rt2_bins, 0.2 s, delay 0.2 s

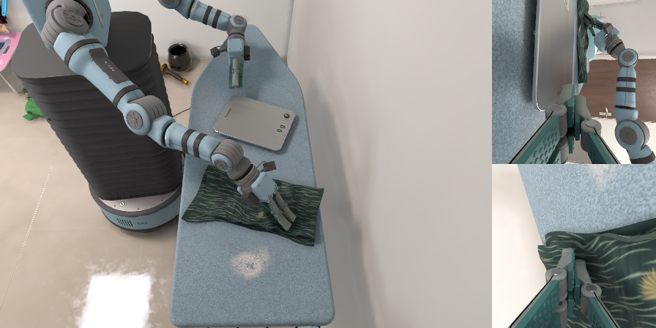R 543 -673 900, 58 -50 -65, -51 40 -76, 0. L 472 -199 941, -14 -97 -22, -7 -21 98, 0. Camera 379 -1061 1735, 8 56 -82, 99 -14 1

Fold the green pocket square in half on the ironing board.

0 128 126 128 126 128 128 255 128 128 128 128 128 128 255
